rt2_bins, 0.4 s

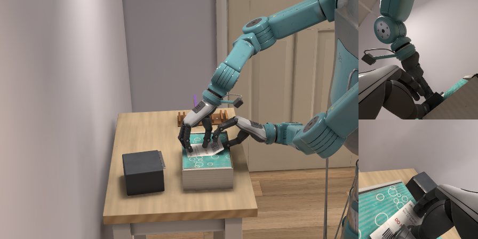R 550 -35 906, -1 5 -100, 96 28 1, 31, tips 15 24 124, 21 72 126, 4 69 126. L 484 -41 914, 87 3 -50, -50 -6 -87, 17, tips 15 -29 124, 21 -61 125, 4 -61 126. Base. Camera 687 1530 1798, -5 -89 -45, -100 8 -4

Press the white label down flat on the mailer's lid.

0 129 128 129 128 126 128 166 128 128 128 128 126 127 128 128 127 128 128 128 128 128 128 183 128 129 128 128 128 128 128 128 128 128 128 128
